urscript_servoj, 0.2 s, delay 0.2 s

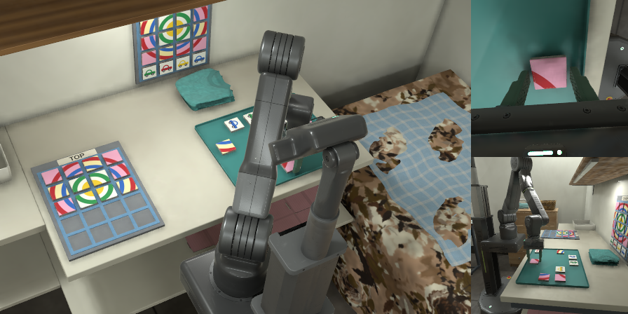R joints 41 44 98 0 38 -131, 355 -339 24, 0 0 -100, -100 -2 0, 58. Torso joints 419. Base. Camera -678 526 1473, 57 -37 -74, -47 -88 7
servoj([0.7069, 0.7682, 1.7153, -0.0071, 0.6597, -2.2923])
rq_move(122)
set_torso([0.419])
set_base([0.000, 0.000, 0.0000])

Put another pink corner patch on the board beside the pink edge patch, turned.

servoj([0.7109, 0.7737, 1.7162, 0.0021, 0.6499, -2.3043])
rq_move(129)
